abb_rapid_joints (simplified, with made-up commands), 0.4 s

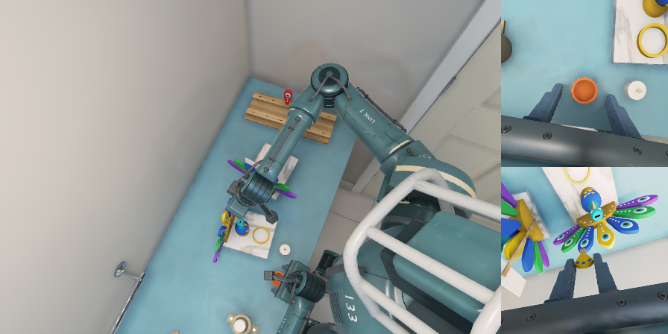R joints 88 35 -99 117 63 -81 90, 444 -104 208, 34 -1 -94, 8 100 1, 27. L joints 26 22 -86 125 8 -102 -94, 247 30 52, 34 -1 -94, -5 -100 -1, 64. Torso joints 487. Base. Camera 253 124 1163, 19 -32 -93, -91 -42 -4
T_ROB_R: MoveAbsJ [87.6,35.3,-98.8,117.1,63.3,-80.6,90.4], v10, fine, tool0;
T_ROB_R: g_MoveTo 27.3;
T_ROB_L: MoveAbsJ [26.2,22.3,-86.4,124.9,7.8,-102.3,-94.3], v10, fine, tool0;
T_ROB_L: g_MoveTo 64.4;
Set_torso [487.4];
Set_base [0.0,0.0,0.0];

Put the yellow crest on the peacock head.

T_ROB_R: MoveAbsJ [85.3,29.8,-102.3,118.8,58.3,-78.7,90.3], v150, fine, tool0;
T_ROB_R: g_MoveTo 0.1;
